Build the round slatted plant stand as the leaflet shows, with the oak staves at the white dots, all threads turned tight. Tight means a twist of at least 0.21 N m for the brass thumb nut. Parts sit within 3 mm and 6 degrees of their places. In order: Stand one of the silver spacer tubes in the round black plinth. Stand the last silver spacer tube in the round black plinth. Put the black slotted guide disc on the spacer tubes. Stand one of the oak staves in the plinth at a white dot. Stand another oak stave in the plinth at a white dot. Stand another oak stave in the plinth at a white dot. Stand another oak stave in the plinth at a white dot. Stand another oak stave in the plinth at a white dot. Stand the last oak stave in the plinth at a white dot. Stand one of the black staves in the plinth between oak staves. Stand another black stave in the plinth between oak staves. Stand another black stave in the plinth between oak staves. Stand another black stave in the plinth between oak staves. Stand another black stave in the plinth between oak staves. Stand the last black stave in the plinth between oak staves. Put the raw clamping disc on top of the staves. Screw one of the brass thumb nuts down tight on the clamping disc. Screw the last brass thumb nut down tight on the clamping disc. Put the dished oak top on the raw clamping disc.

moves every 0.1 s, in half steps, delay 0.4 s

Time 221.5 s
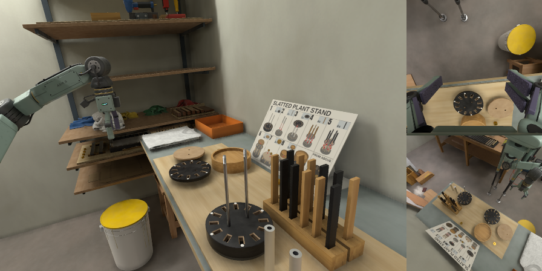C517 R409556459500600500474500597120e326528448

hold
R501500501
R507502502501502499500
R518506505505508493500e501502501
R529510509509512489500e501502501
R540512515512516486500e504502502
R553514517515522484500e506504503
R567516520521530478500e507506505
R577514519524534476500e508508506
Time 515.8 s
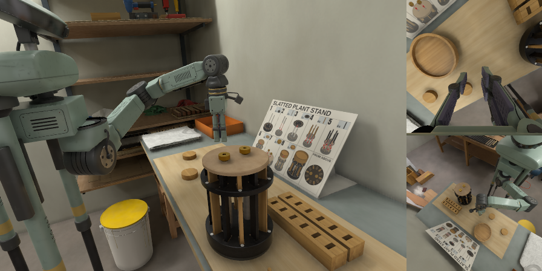C517 R510565451500600500482501402031e433527491

R495540599500440500500
R494542600500438500500
R495542602501438499500
R495542599501440499500
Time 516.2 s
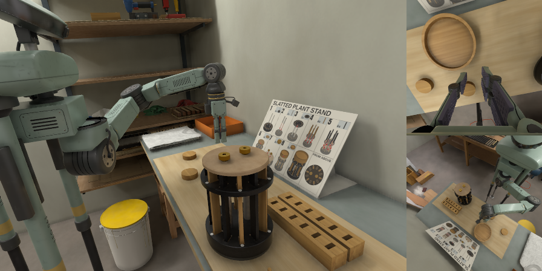C517 R509572468500600500519500402031e426529493

R495542583501448499500
R497544565500458500500
R500542538501476499500
R501540516501490499500
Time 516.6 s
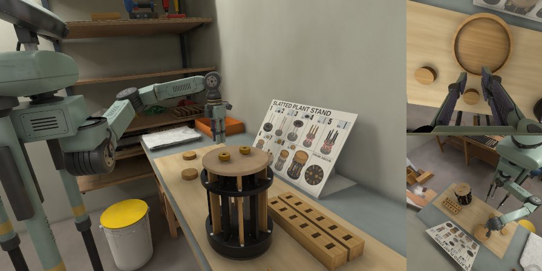C517 R508581489500600500559500419031e420532495

R500524503
hold
hold
hold
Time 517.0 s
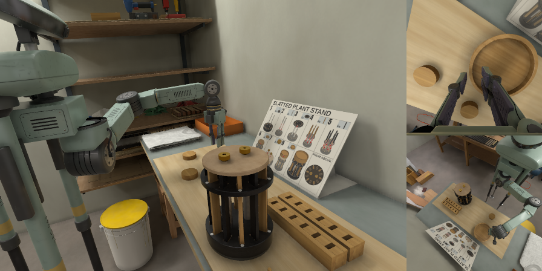C517 R508590501500600500578499437031e418536497

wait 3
R493516501
R487532501
R487538501
R494534500
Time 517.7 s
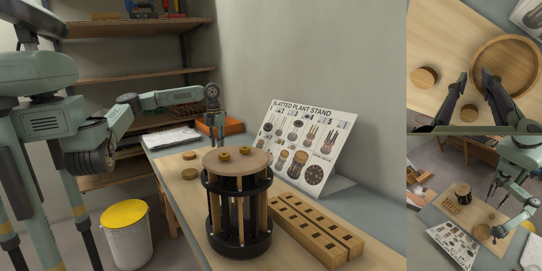C517 R508591501501600500578500437031e417537497

R500520500
hold
R500500500
R499500499500500500470
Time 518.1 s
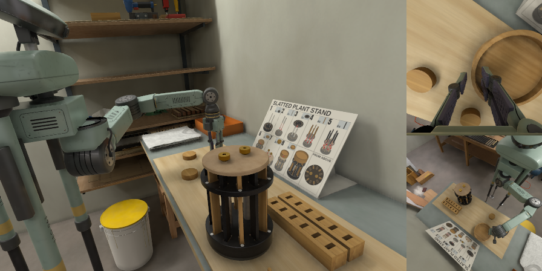C517 R506597501501600500578500437031e415540498

hold
R500500500
hold
hold
hold
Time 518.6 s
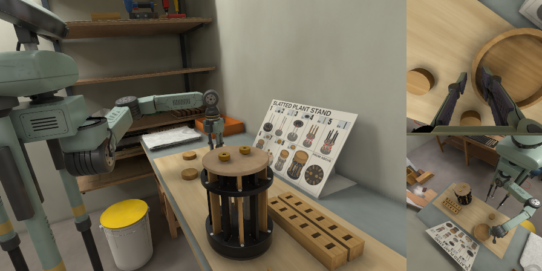C517 R506599501501600500578500437031e415541498

hold
hold
hold
hold
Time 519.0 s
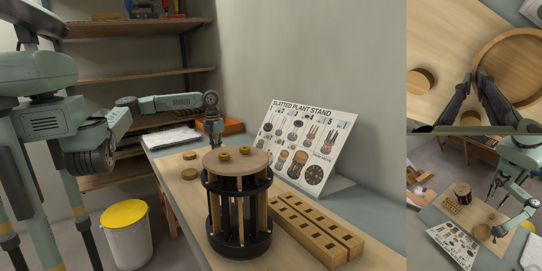C517 R506599501501600500578500437011e415541498

hold
hold
R500482500
R501462499
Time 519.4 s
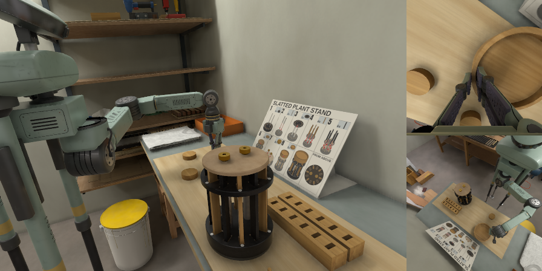C517 R506599501501600500578500437010e415541498

R502444490500500500500
R501438477
R502442452499500499500e503478494
R504446427
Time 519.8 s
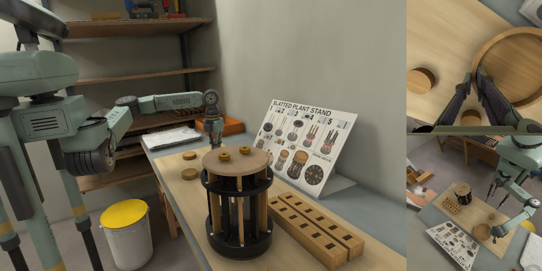C517 R506597501500600500578500437010e415540498

R504452412497500497500
R503450408
R502450407
R503450405
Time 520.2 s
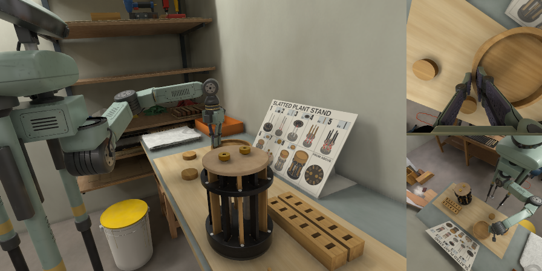C517 R506586494500600501578500437010e416534496

R505450404496500498500
R505450407
R504454415
R504458418
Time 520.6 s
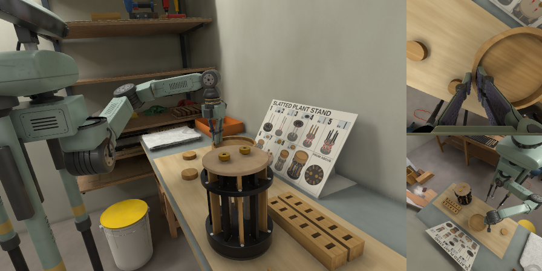C517 R507576475501600501578500437010e418528494

R503466438e527498494
R502476458497500497500e525520504
R501490480e514522506
hold
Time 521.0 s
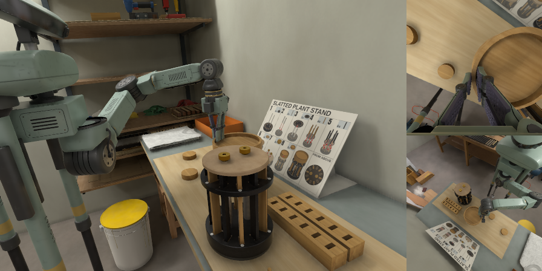C517 R507566456501600500578499437010e423521490

hold
hold
B496499500
B484498500
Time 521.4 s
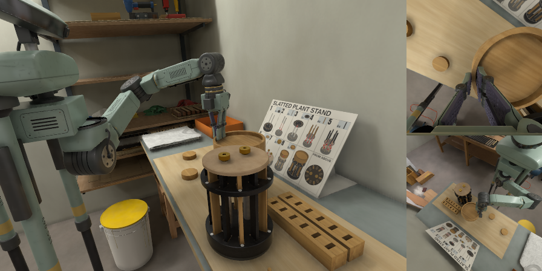C517 R508562448502600499578498437010e429521490

B470496500
B464496500
B471497500
B487499500
R506502503
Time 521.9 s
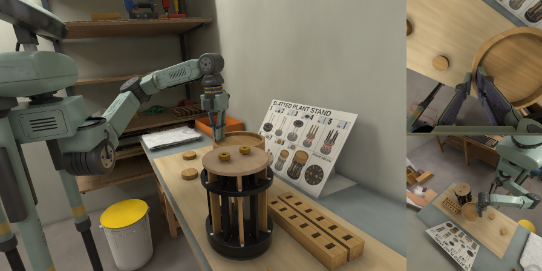C517 R506563448501600499578498437010e427522489

hold
hold
hold
hold
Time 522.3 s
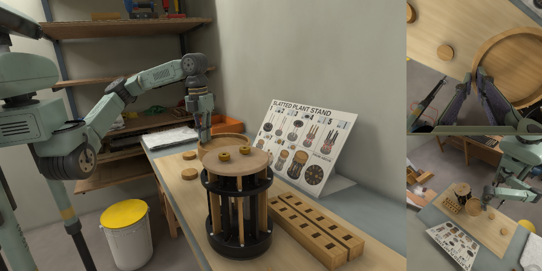C517 R494562443502600499578498437010e415522484

R500494500
R500476500
R500452500
R500422500
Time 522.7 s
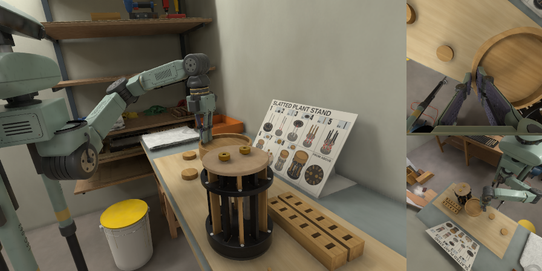C517 R495562443502600499578498437010e416522485

R499400496
R501392480
R502398460497500497500
R503424432e533462465
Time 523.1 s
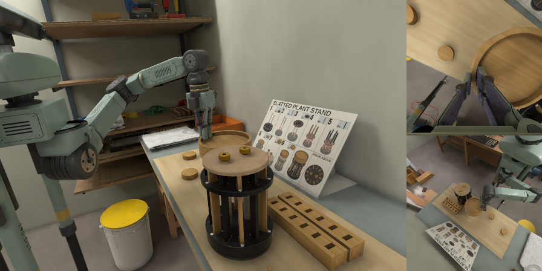C517 R496558443502600499578498437010e416520484

R503448408e552484471
R504476391e560490470
R506492387e562498470
R504504388497500497500e565504471
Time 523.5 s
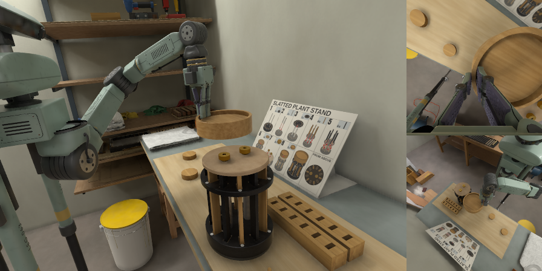C517 R496537440502600498578497437010e419510477

R503510387e572514470
R505516395e570516467
R503518408e555508466
R502516434
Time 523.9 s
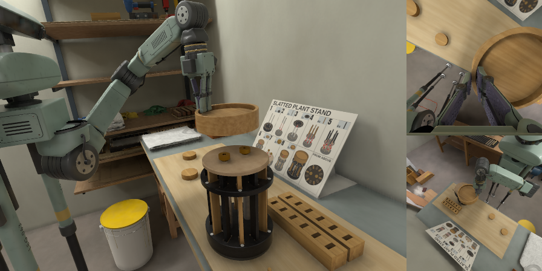C517 R496530419502600499578497437010e430507470

R501514456
R501520477
R501526489497500497500e514522506
R500518497e514524509
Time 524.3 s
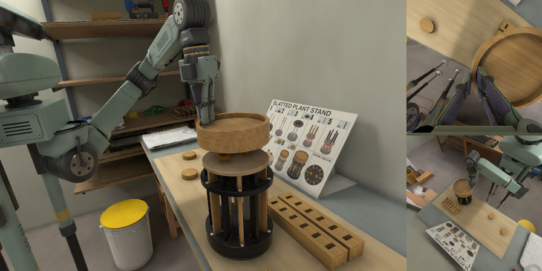C517 R497534397503600498578497437010e444509463

Re507512505
hold
hold
hold
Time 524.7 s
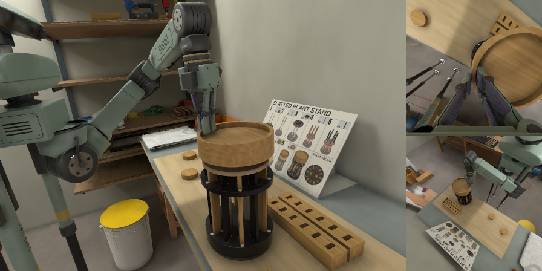C517 R497538391503600498578496437010e447510461

hold
hold
R499500501
R497504500501500501500
R497508500
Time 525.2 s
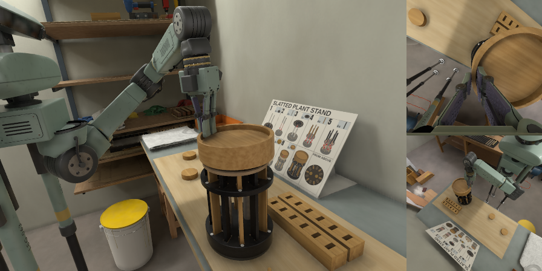C517 R497539391504600497578496437010e448511462

R499510499
R500510500
R501510501
R500506500
R500502500
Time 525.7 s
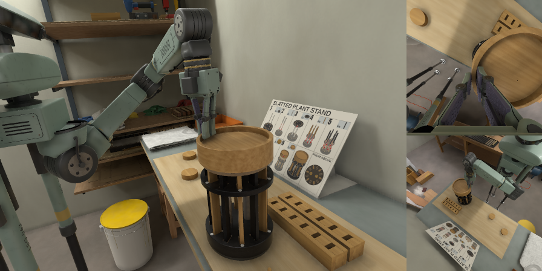C517 R497541391502600499578497437010e449511462

hold
hold
R500502500499500501516
hold
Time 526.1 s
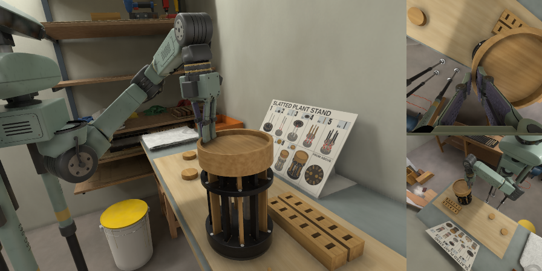C517 R497543391503600499578497437010e449512462

hold
hold
hold
hold
hold
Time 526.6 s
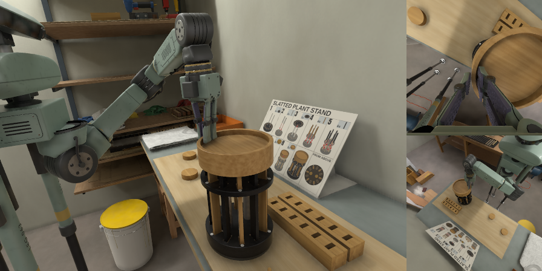C517 R497543391502600498578498437018e449512462

hold
R500480500
R499464501501500499534
R495466510
R490482525502500496500
R482494546502500490500
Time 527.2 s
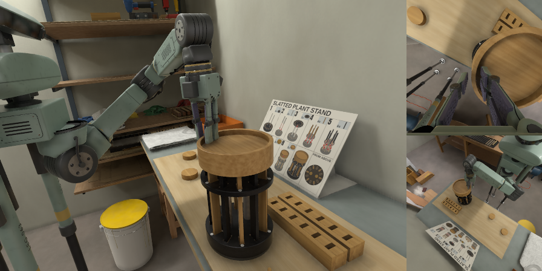C517 R497543391502600498578497437026e449513463

R473498565502500485500
R463498582502500482500e430528566
R462498589502500482500e426538567
R468500575502500485500e437534552
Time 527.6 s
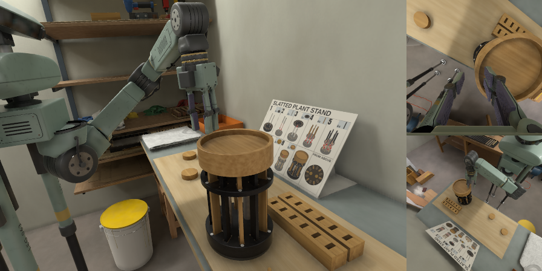C517 R496537394504600499578496437046e447510463

R479500551503500489500e456526535
R489500526e478514517
R497500508501500499500e493502504
hold
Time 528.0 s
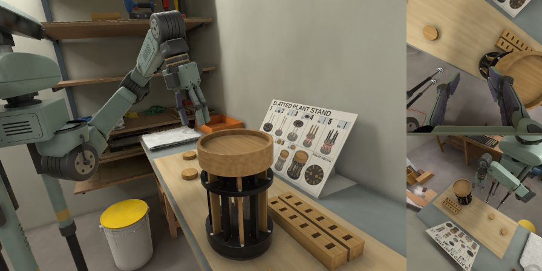C517 R488536411518598500577486437060e433516476

hold
hold
hold
hold
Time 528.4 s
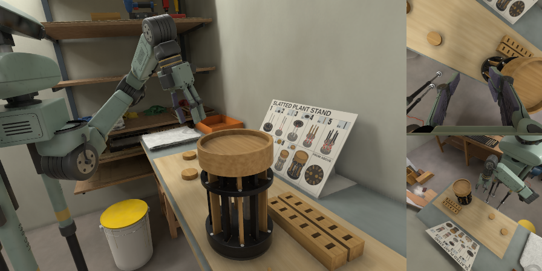C517 R486537416522598501576484437060e427519480

hold
hold
hold
hold
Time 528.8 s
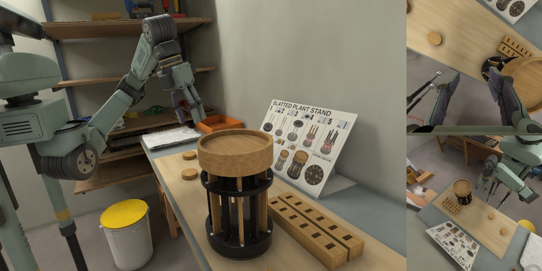C517 R486537416522598501576484437060e427519480

hold
hold
hold
hold
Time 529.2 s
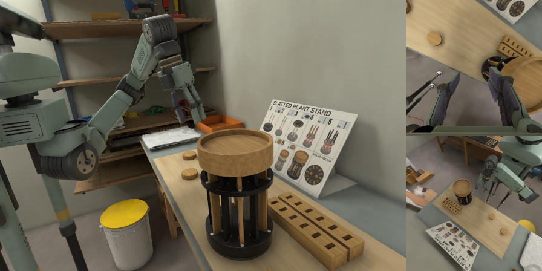C517 R486537416522598501576484437060e427519480

done
